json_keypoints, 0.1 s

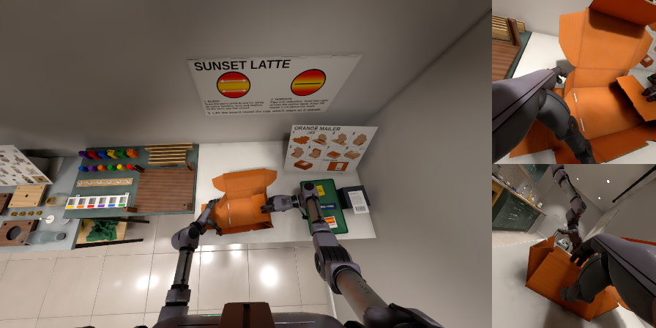R 313 -117 62, -6 58 -81, -10 80 59, 54, tips 15 12 124, 24 81 125, 5 80 124, -11 40 66, -27 38 60. L 281 123 67, -5 -73 -68, -97 -14 22, 96, tips 16 38 107, 29 -133 104, 5 -134 106, -19 -133 102, -45 -125 81. Base. Camera 216 -1 976, 36 -1 -93, -2 -100 0
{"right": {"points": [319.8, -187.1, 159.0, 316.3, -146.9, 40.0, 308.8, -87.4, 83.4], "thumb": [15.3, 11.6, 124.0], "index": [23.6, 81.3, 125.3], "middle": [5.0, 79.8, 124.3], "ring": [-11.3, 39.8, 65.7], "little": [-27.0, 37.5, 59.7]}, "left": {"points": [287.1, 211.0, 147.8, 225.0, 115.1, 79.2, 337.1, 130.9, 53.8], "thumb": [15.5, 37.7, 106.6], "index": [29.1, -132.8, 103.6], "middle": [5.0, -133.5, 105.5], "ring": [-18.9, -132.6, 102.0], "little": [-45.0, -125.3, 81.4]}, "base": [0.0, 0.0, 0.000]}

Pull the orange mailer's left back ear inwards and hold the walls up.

{"right": {"points": [317.3, -188.2, 153.5, 312.4, -145.5, 37.6, 306.9, -97.1, 70.7], "thumb": [15.4, 11.5, 123.9], "index": [23.6, 81.9, 125.3], "middle": [5.0, 60.3, 120.8], "ring": [-11.3, 39.8, 65.8], "little": [-27.0, 37.5, 59.8]}, "left": {"points": [274.7, 186.3, 145.4, 218.8, 83.9, 80.8, 331.3, 102.0, 59.0], "thumb": [15.8, 37.1, 106.8], "index": [28.9, -131.9, 104.9], "middle": [5.0, -133.7, 105.5], "ring": [-18.6, -132.8, 101.9], "little": [-45.1, -125.5, 81.5]}, "base": [-0.1, 0.1, 0.000]}
